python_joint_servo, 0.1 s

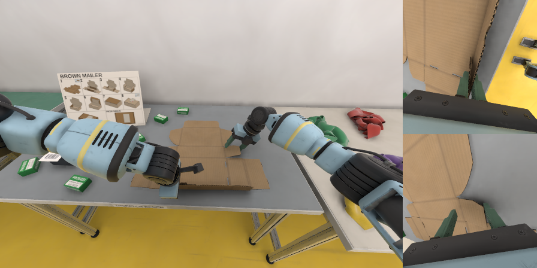R joints 95 25 -70 59 86 -73 29, 652 -154 30, 8 39 -92, -1 -92 -40, 61. L joints 127 25 -119 119 69 -65 9, 449 90 47, 27 0 -96, -96 1 -27, 8. Torso joints 409. Base. Head 0 42. Camera 195 0 522, 74 0 -67, 0 -100 0
right.servo_j([1.655, 0.442, -1.215, 1.038, 1.502, -1.281, 0.513])
right.gripper.move(0.061)
left.servo_j([2.212, 0.433, -2.074, 2.071, 1.209, -1.143, 0.158])
left.gripper.move(0.008)
torso.move(0.409)
base.move(0.000, 0.000, 0.000)
head.move(-0.002, 0.731)

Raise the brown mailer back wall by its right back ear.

right.servo_j([1.696, 0.395, -1.229, 0.986, 1.501, -1.340, 0.518])
right.gripper.move(0.060)
left.servo_j([2.205, 0.430, -2.079, 2.064, 1.206, -1.137, 0.150])
left.gripper.move(0.000)
